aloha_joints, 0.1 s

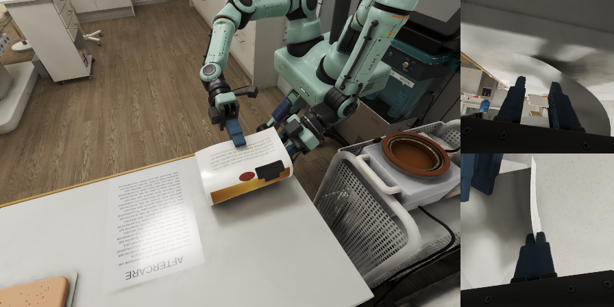R joints -20 76 33 56 37 29 -16, 412 377 897, 0 96 -26, 0 26 96, 2. L joints 44 15 -1 136 -49 -41 2, 326 389 823, 80 0 -60, 0 100 0, 34. Torso joints 283. Camera 553 759 1308, -20 -64 -74, -95 33 -3
[0.764, 0.263, -0.013, 2.365, -0.862, -0.716, 0.038, 0.36, -0.347, 1.333, 0.575, 0.983, 0.650, 0.500, -0.277, 0.02, 0.283]

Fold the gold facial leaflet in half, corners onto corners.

[0.790, 0.328, -0.010, 2.305, -0.966, -0.769, 0.058, 0.36, -0.345, 1.334, 0.577, 0.986, 0.651, 0.499, -0.280, 0.00, 0.283]
